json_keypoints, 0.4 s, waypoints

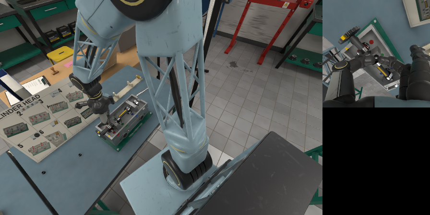R 503 136 152, -1 0 -100, 92 -38 0, 5, tips 0 -15 158, 30 99 175, 0 14 160, -30 104 173. Base. Camera 0 158 780, 48 -37 -79, -61 -79 0
{"arm": {"points": [504.1, 136.6, 271.7, 491.7, 141.3, 151.7, 515.2, 131.6, 151.6], "thumb": [0.0, -14.9, 158.1], "index": [30.3, 98.9, 174.9], "middle": [0.0, 13.9, 160.3], "ring": [-30.3, 104.1, 172.5]}, "base": [0.0, 0.0, 0.000]}

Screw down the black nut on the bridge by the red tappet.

{"arm": {"points": [502.6, 135.6, 271.8, 497.7, 144.9, 151.9, 506.6, 126.9, 151.8], "thumb": [0.0, -9.4, 154.9], "index": [30.3, 98.0, 175.4], "middle": [0.0, 3.6, 154.3], "ring": [-30.3, 102.8, 173.4]}}
